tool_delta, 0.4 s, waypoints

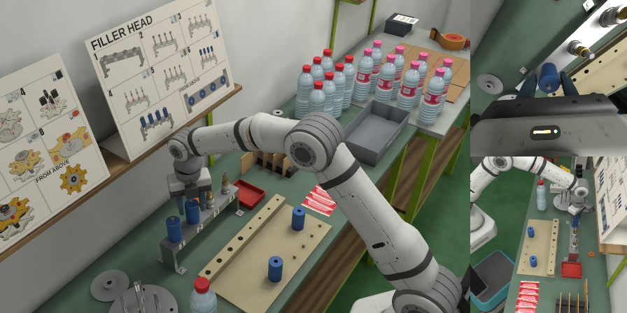R -131 935 931, 0 100 0, 96 0 26, 47. Base. Camera 1084, -1 63 78, 100 1 0

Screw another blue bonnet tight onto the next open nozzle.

R500500499500500384500 B500500500
